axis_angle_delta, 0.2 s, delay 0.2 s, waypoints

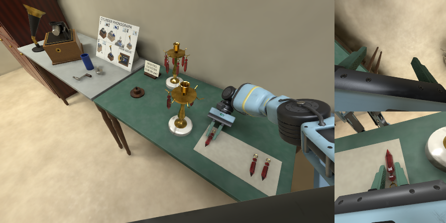R 495 -267 20, -56 54 -63, 69 73 1, 23. L 399 420 328, 0 0 -100, 0 100 0, 110. Base. Camera 175 -12 586, 66 -10 -75, -15 -99 0

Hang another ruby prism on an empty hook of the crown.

right position: 0.0 0.0 0.0; gripper: 1.2
base: 0.0 0.0 0.0
